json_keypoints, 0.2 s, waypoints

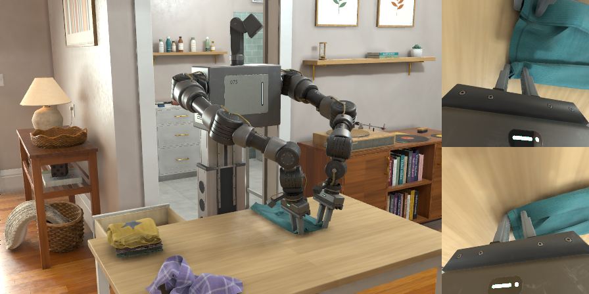R 577 -55 816, -7 21 -98, -100 -1 7, 24. L 574 56 816, -7 -21 -97, -100 0 7, 24. Base. Camera 1830 -1005 1445, -87 45 -21, 46 89 -1
{"right": {"points": [585.4, -80.2, 933.1, 598.5, -55.2, 814.5, 555.0, -55.5, 817.6]}, "left": {"points": [583.2, 81.6, 933.2, 552.7, 56.4, 817.8, 596.3, 56.3, 814.6]}, "base": [0.0, 0.0, 0.000]}

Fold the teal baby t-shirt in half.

{"right": {"points": [580.0, -80.0, 930.3, 587.8, -55.6, 811.9, 554.3, -55.7, 814.4]}, "left": {"points": [578.3, 81.3, 930.2, 553.0, 56.3, 814.4, 586.8, 56.2, 812.0]}}
